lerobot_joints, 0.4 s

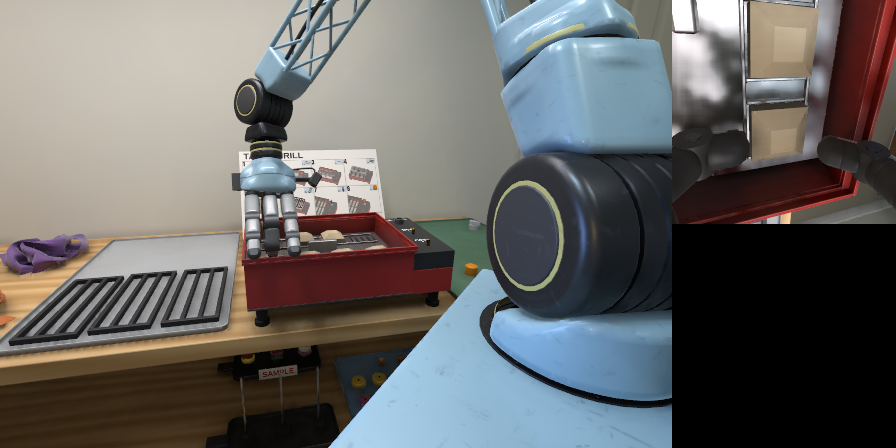R joints 47 28 42 120 -9 55 -139, 529 -59 123, -24 21 -95, -72 61 32, 48, tips 0 -37 158, 30 123 159, 0 34 161, -30 124 157. Torso joints 456. Base. Camera 66 360 372, 57 -76 -30, -80 -60 0
{"j1.pos": 46.8, "j2.pos": 28.1, "j3.pos": 41.7, "j4.pos": 119.6, "j5.pos": -9.3, "j6.pos": 54.8, "j7.pos": -139.2, "grip.pos": 32, "thumb_x.pos": 0.0, "thumb_y.pos": -37.0, "thumb_z.pos": 158.1, "index_x.pos": 30.3, "index_y.pos": 123.0, "index_z.pos": 158.6, "middle_x.pos": 0.0, "middle_y.pos": 34.4, "middle_z.pos": 160.6, "ring_x.pos": -30.3, "ring_y.pos": 124.0, "ring_z.pos": 157.4, "t1.pos": 456.4, "forward.pos": 0.0, "left.pos": 0.0, "turn_left.pos": 0.0}

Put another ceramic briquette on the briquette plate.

{"j1.pos": 53.1, "j2.pos": 21.2, "j3.pos": 42.7, "j4.pos": 119.3, "j5.pos": -4.0, "j6.pos": 59.6, "j7.pos": -140.9, "grip.pos": 34, "thumb_x.pos": 0.0, "thumb_y.pos": -38.5, "thumb_z.pos": 159.5, "index_x.pos": 30.3, "index_y.pos": 125.9, "index_z.pos": 155.5, "middle_x.pos": 0.0, "middle_y.pos": 37.0, "middle_z.pos": 163.2, "ring_x.pos": -30.3, "ring_y.pos": 123.8, "ring_z.pos": 157.4, "t1.pos": 456.3, "forward.pos": 0.0, "left.pos": 0.0, "turn_left.pos": 0.0}
